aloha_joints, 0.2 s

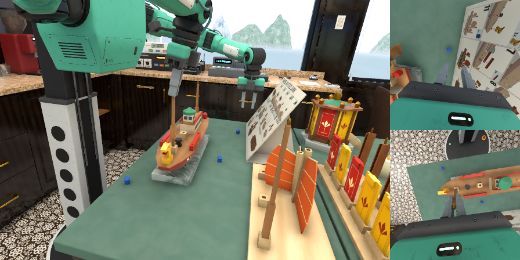R joints 98 48 -101 130 102 -85 -102, 385 -175 1075, -21 -1 -98, -4 100 -1, 7. L joints 72 49 -86 100 -103 83 -37, 582 263 948, 0 0 -100, 100 3 0, 33. Torso joints 733. Base. Camera 586 -742 1200, -22 91 -36, 97 25 4
[1.262, 0.850, -1.503, 1.745, -1.804, 1.447, -0.642, 0.30, 1.711, 0.833, -1.767, 2.269, 1.787, -1.485, -1.773, 0.06, 0.733, 0.000, 0.000, 0.000]

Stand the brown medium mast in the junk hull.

[1.262, 0.851, -1.503, 1.746, -1.804, 1.448, -0.642, 0.30, 1.695, 0.832, -1.776, 2.269, 1.766, -1.475, -1.772, 0.00, 0.733, 0.000, 0.000, 0.000]
